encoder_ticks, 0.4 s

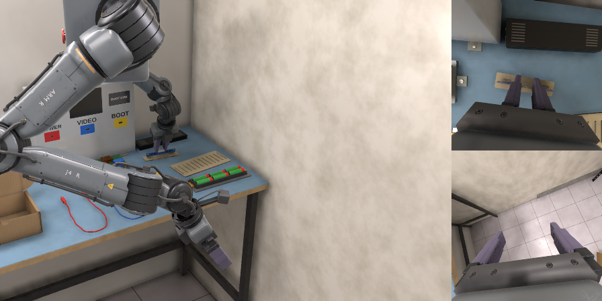R joints -55 6 24 131 -39 -36 -156, 218 -316 203, 53 11 -84, 16 -99 -3, 94. L joints -26 46 -8 86 -37 -59 -18, 199 541 42, -10 38 -92, 97 25 0, 25. Torso joints 658. Base. Camera -37 -1276 969, 24 86 -45, 97 -24 6
1419,2113,2321,3542,1599,1633,270,94,1756,2571,1961,3027,1622,1382,1838,25,658,0,0,2048

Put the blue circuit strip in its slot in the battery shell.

1420,2114,2321,3542,1599,1633,271,94,1805,2511,2003,3073,1511,1277,1888,19,658,0,0,2048
